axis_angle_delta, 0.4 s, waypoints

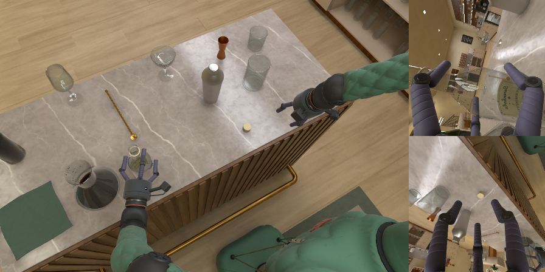R 521 -164 227, 30 4 -95, -93 21 -29, 63. L 639 332 176, 87 -50 0, -35 -61 -71, 102. Camera 264 341 1047, 35 -23 -91, -48 -87 4

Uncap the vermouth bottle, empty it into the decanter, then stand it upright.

right position: 0.0 0.0 0.0; rotation: -0.38 0.66 0.65 0.5
left position: -0.4 0.1 0.6; rotation: -0.67 0.75 0.03 0.9
